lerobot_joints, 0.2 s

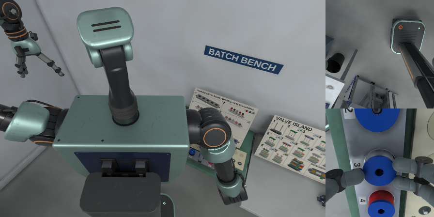R joints -23 23 102 21 -78 31, 284 -350 841, 0 0 -100, 89 -45 0, 31, tips 0 -26 130, 12 22 131, -12 23 131. L joints 18 131 117 -46 90 -70, 338 392 1446, 0 0 -100, 0 -100 0, 126, tips 0 75 145, 12 -74 147, -12 -74 147. Torso joints 903. Base. Camera -235 -92 1882, 66 0 -75, 0 -100 1
{"right_j1.pos": -23.1, "right_j2.pos": 23.1, "right_j3.pos": 101.8, "right_j4.pos": 21.5, "right_j5.pos": -77.9, "right_j6.pos": 31.4, "right_grip.pos": 25, "right_thumb_x.pos": 0.0, "right_thumb_y.pos": -25.8, "right_thumb_z.pos": 129.7, "right_index_x.pos": 11.5, "right_index_y.pos": 21.7, "right_index_z.pos": 130.9, "right_middle_x.pos": -11.5, "right_middle_y.pos": 22.8, "right_middle_z.pos": 130.9, "left_j1.pos": 18.0, "left_j2.pos": 131.3, "left_j3.pos": 116.8, "left_j4.pos": -45.6, "left_j5.pos": 89.6, "left_j6.pos": -70.2, "left_grip.pos": 100, "left_thumb_x.pos": 0.0, "left_thumb_y.pos": 75.2, "left_thumb_z.pos": 145.4, "left_index_x.pos": 11.5, "left_index_y.pos": -74.1, "left_index_z.pos": 146.5, "left_middle_x.pos": -11.5, "left_middle_y.pos": -74.1, "left_middle_z.pos": 146.5, "t1.pos": 902.6, "forward.pos": 0.0, "left.pos": 0.0, "turn_left.pos": 0.0}

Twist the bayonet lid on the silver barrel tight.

{"right_j1.pos": -22.8, "right_j2.pos": 22.7, "right_j3.pos": 100.9, "right_j4.pos": 21.2, "right_j5.pos": -77.5, "right_j6.pos": 49.5, "right_grip.pos": 13, "right_thumb_x.pos": 0.0, "right_thumb_y.pos": -8.8, "right_thumb_z.pos": 120.7, "right_index_x.pos": 11.5, "right_index_y.pos": 7.8, "right_index_z.pos": 124.0, "right_middle_x.pos": -11.5, "right_middle_y.pos": 7.7, "right_middle_z.pos": 124.0, "left_j1.pos": 17.8, "left_j2.pos": 131.5, "left_j3.pos": 116.7, "left_j4.pos": -45.4, "left_j5.pos": 89.4, "left_j6.pos": -70.3, "left_grip.pos": 100, "left_thumb_x.pos": 0.0, "left_thumb_y.pos": 75.2, "left_thumb_z.pos": 145.4, "left_index_x.pos": 11.5, "left_index_y.pos": -74.1, "left_index_z.pos": 146.5, "left_middle_x.pos": -11.5, "left_middle_y.pos": -74.1, "left_middle_z.pos": 146.5, "t1.pos": 902.3, "forward.pos": 0.0, "left.pos": 0.1, "turn_left.pos": 0.0}
